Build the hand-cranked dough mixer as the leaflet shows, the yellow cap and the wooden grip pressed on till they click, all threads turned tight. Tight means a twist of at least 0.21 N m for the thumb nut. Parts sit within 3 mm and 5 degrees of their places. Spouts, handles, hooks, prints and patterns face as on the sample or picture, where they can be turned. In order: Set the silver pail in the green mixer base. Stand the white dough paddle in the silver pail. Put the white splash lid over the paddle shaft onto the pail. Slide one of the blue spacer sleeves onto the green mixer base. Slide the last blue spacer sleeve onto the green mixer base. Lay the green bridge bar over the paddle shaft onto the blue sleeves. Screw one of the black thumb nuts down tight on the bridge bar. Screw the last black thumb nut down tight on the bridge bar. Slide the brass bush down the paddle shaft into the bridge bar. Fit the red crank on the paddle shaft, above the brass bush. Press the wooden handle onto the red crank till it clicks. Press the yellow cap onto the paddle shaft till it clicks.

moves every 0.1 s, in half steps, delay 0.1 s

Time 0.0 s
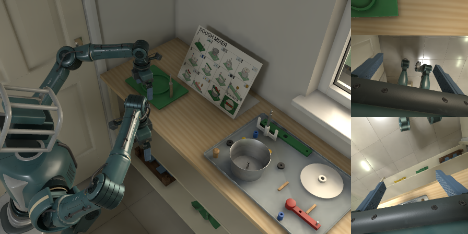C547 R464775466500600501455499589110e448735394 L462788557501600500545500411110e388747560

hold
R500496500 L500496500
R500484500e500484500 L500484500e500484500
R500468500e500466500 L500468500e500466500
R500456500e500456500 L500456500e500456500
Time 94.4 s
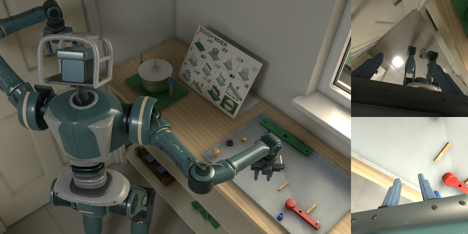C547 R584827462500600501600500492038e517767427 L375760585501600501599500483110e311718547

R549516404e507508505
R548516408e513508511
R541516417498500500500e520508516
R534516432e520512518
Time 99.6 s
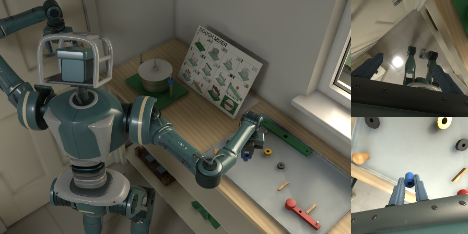C547 R567823495500600499599500490020e525766433 L375760585500600501599500483110e311718547

R443478595e544502545
R442480593
R442480593
R440480592502502502500
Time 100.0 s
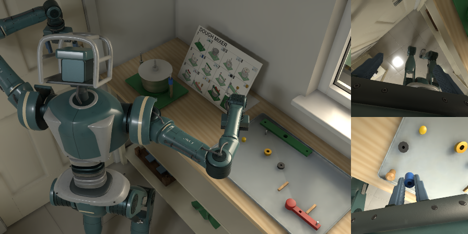C547 R553818517501600499599499489020e536765446 L375760585500600501599500483110e311718547

R438480590
R438480588
R438478588500502500500
R436480588
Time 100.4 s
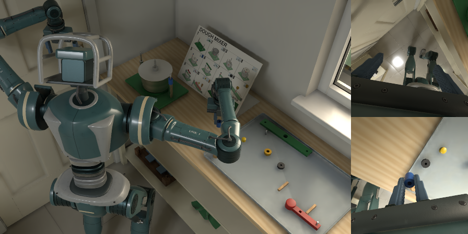C547 R539813536500600499599499488020e545765464 L375760585500600501599500483110e311718547

R434480588
R436480588
R435480584500502502500
R431478584
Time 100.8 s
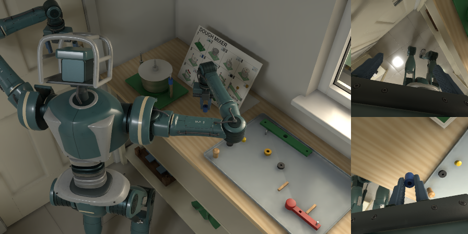C547 R527809552501600499599499488020e549765482 L375760585500600501599500483110e311718547

R429478583e493488610 Le500500500
R429478583
R429480581502502500500
R427482579
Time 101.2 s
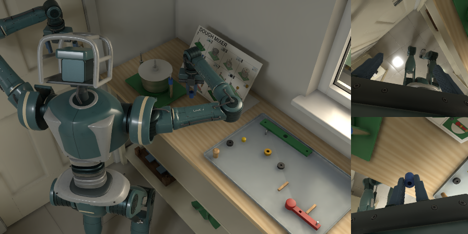C547 R510804572500600499599499487020e546763512 L375760585500600501599500483110e311718547

R427480581
R427478581
R425480581
R425484579500502500500
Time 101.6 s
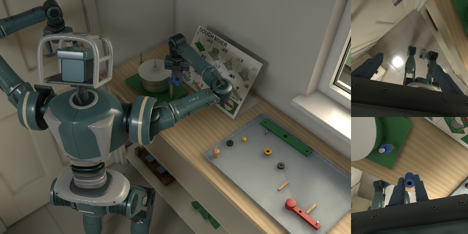C547 R494800589500600499599499486020e535760533 L375760585500600501599500483110e311718547

R424486577
R422488577
R420492576e422484570
R422494573502502500500e417482562
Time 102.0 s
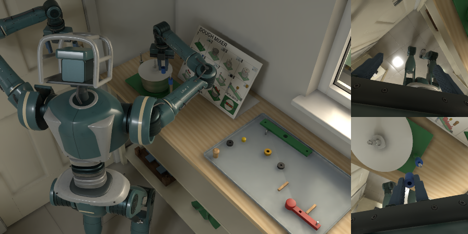C547 R477797606500600498599499485020e519757550 L375760585500600501599500483110e311718547

R422494573
R424496573
R429500567
R442504553
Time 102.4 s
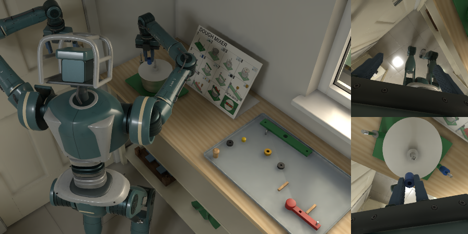C547 R460796621500600498599499484020e498755562 L375760585500600501599500483110e311718547

R460512539
R477516525
R489512511
hold
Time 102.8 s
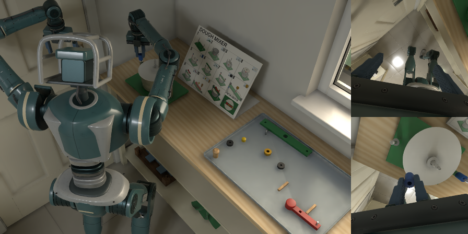C547 R452798628501600499599499484020e489755564 L375760585500600501599500483110e311718547

hold
hold
B504498503
B515493510
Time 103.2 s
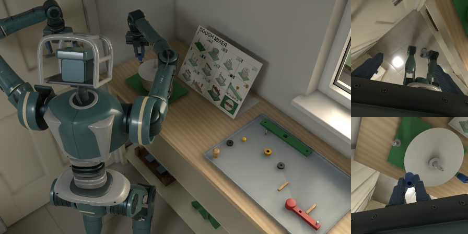C547 R451798629500600499599499484020e488755565 L375760585501600501599500483110e311718548

R502502502 B530487519
B539483524
B539483524
B530486519
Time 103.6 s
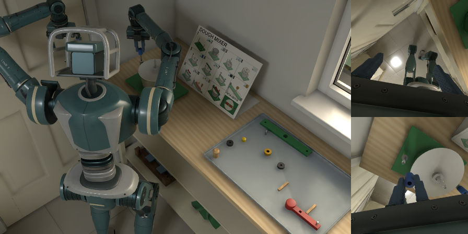C547 R451799645500600499600500490020e492756583 L377761597500600501599500490110e316719554

B514493510
hold
R498496496
hold
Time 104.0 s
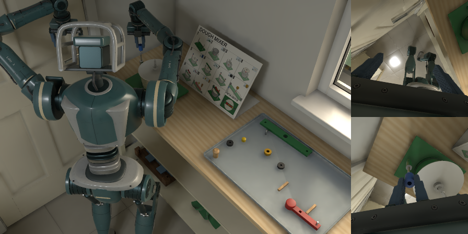C547 R450798648500600499600499492020e492755587 L378760598500600501600500491110e317718556

hold
hold
hold
hold
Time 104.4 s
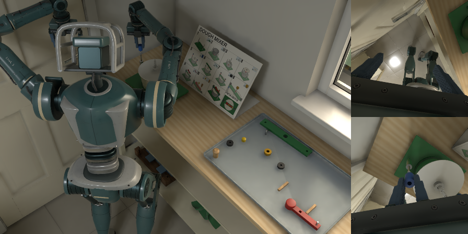C547 R451798648500600499600500492020e492755587 L378760599500600501600500491110e317718556

R500504500
R498508500
R498512500498500500500
R498512500
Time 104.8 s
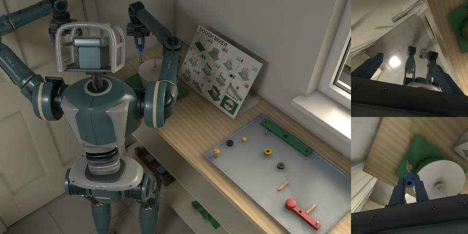C547 R450800648500600498600500492020e492756587 L378760599500600501600500491110e317718556

R500510500
R500510500
R500510500
R500512500
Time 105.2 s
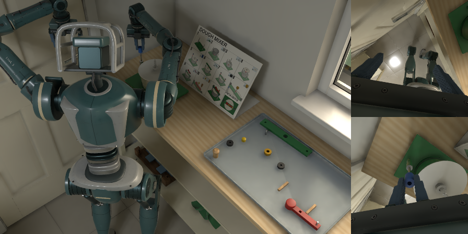C547 R450802648500600498600500492020e492757588 L378760599500600501600500491110e317718556

R500512500
R500510500
R500510500
R502512500
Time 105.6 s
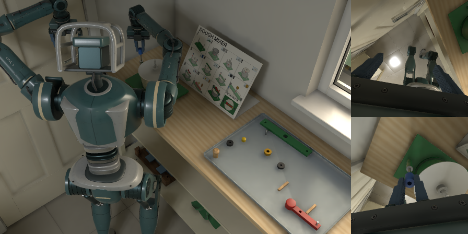C547 R450804648500600498600500492020e493759588 L378760599500600501600500491110e317718556

R502512500
R500510500
R500510500
R500510500
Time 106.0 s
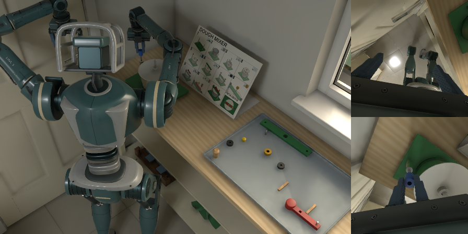C547 R450807648500600498600500492020e493760588 L378760599500600501600500491110e317718556

R500510500
R500512500
R500512500
R500510500
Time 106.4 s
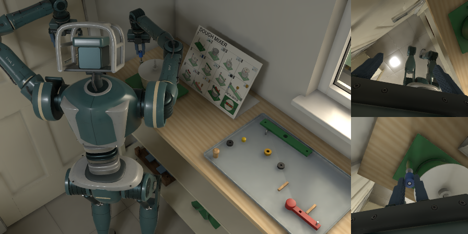C547 R450809648500600498600500492020e493761588 L378760599500600501600500491110e317718556

R500510500
R500510500
R500512500
R500510500
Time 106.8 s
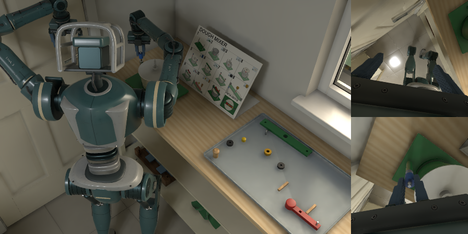C547 R450811648500600498600500492020e494762588 L378760599500600501600500491110e317718556

R500510500
R500510500
R500512500
R500512500
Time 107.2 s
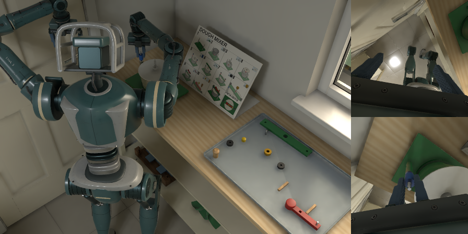C547 R450814648500600498600500492020e494763588 L378760599500600501600500491110e317718556

R500512500
R500510500
R500510500
R500510500
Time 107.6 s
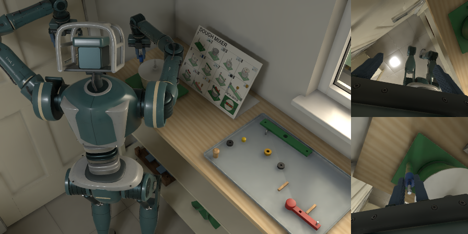C547 R450816648500600498600500492020e494765588 L378760599500600501600500491110e317718556

R500512500
R500516500
R500500500
hold
hold
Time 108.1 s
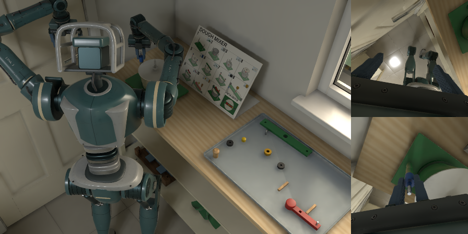C547 R450816648500600498600500492020e494765588 L378761599500600501600500491110e317719556

hold
hold
hold
R500500498500500500514
hold
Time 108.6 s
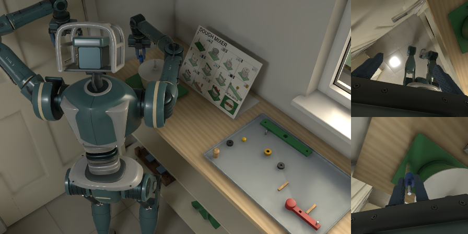C547 R450816648500600498600500492022e494765588 L378760599500600501600500491110e317718556

R500500500
hold
hold
hold
R500478500
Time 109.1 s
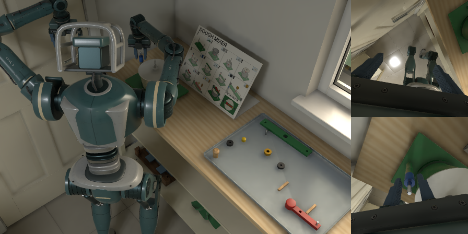C547 R450816648500600498600500492034e494765588 L378760599500600501600500491110e317718556

R500456500
R502440498
R507436491
R523442475500496500500
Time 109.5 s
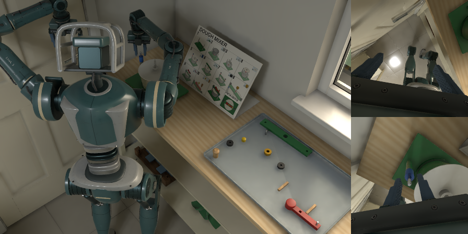C547 R451806647500600498600500492034e495759587 L378760599500600501600500491110e317718556

R541456455500492500500
R559468437500490500500
R570476423500490500500
R575486419500488500500
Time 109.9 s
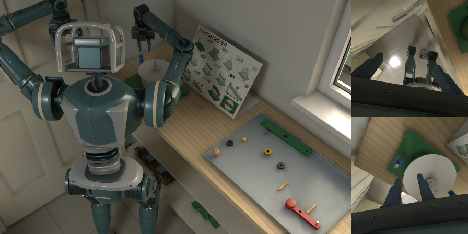C547 R460797637501600499600499498034e513756582 L378760599500600501600500491110e317719556

R577494419498488500511
R579502420498488500500
R582510422498486500500
R582514424498486500500
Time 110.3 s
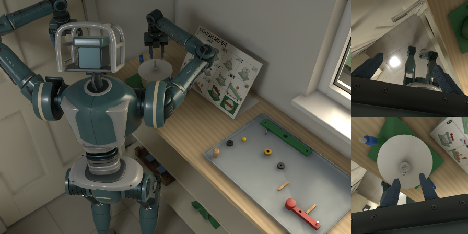C547 R477796620501600500600499507045e533758569 L378760599501600501600500491110e317719556

R584516426498488500500
R584518428498488500500
R586520428498486500500
R584522430500486500500
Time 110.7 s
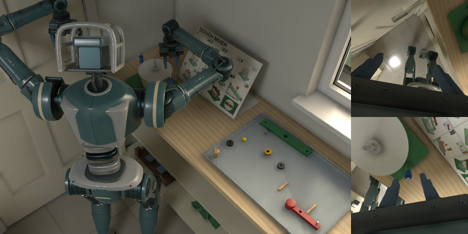C547 R495800605500600499599500517045e549762550 L378760599501600501600500491110e317719556

R585522432500488500500
R589524433500488500500
R589524437500488498500
R590524439498486498500
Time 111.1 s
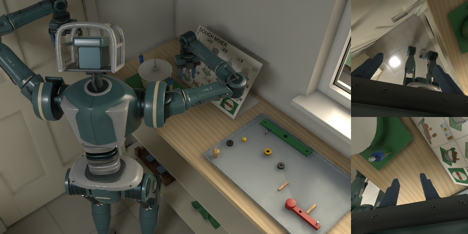C547 R514805590500600500597500526045e558765527 L378760599501600501600500491110e317719556

R590524441498486500500
R592524441500488500500
R592524441500488498500
R594524443500488498500
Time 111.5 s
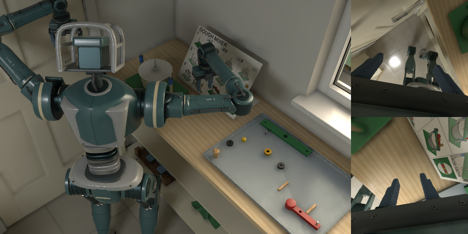C547 R534810578500600500594500535045e560765506 L378760599500600501600500491110e317719556

R594524443500488500500e491500419
R596524445500486500500e488504429
R595522449500486500500
R597524450500488498500
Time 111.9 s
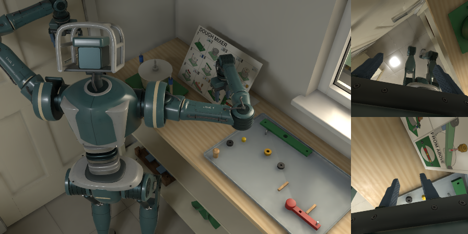C547 R554815566500600500590500544045e557765490 L378760599500600501600500491110e317718556

R597524450500488498500
R599524450500486498500
R597524452500486500500e494502481
R599528454498488500500e497506492
